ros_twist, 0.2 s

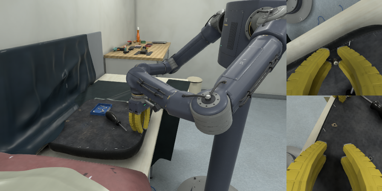R 521 3 95, 1 77 -64, 100 1 2, 31. L 533 212 80, -4 2 -100, 58 82 0, 14. Camera 548 957 563, -3 -92 -39, -100 3 1

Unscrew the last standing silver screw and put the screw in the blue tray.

right_twist: {linear: {x: 0.000, y: 0.000, z: 0.000}, angular: {x: 0.00, y: 0.00, z: 0.00}}
right_gripper: {position: 0.030}
left_twist: {linear: {x: 0.010, y: 0.011, z: 0.015}, angular: {x: 0.02, y: 0.01, z: -0.96}}
left_gripper: {position: 0.012}
